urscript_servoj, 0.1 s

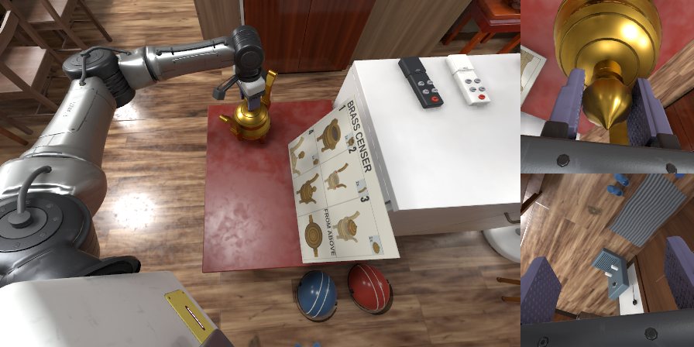R joints 23 122 -14 125 121 -83 23, 306 -456 468, 0 0 -100, 0 -100 0, 94. L joints 59 59 -64 96 75 -90 -164, 521 386 198, 0 0 -100, 30 95 0, 39. Torso joints 419. Base. Head 44 68. Camera 202 40 743, 27 26 -93, 69 -72 0
servoj([0.3929, 2.1251, -0.2365, 2.1749, 2.1066, -1.4494, 0.3946]) # right
rq_move(0) # right
servoj([1.0323, 1.0314, -1.1206, 1.6801, 1.3060, -1.5773, -2.8593]) # left
rq_move(148) # left
set_torso([0.419])
set_base([0.000, 0.000, 0.0000])
set_head([0.7604, 1.1818])

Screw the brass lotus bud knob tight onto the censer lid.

servoj([1.0313, 1.0312, -1.1215, 1.6792, 1.3053, -1.5755, -2.8620]) # left
rq_move(121) # left
set_base([0.000, 0.000, 0.0001])
